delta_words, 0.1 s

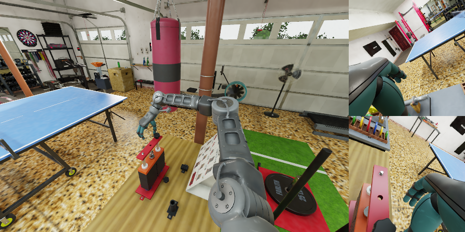R -152 471 601, 0 100 0, -82 0 -58, 59, tips 12 9 124, 24 82 125, 7 82 126, -10 40 66. L -367 437 -401, -39 92 4, 92 39 -8, 96, tips 15 12 123, 21 -106 124, 4 -106 125, -13 -107 122. Base. Head -85 30. Camera 803, 0 50 87, 100 0 0

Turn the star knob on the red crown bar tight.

R right 5 down 1 away 9 tipaway 0 open 11t506489499i500500500m500500500r500500499 L right 1 B500500500 E501500
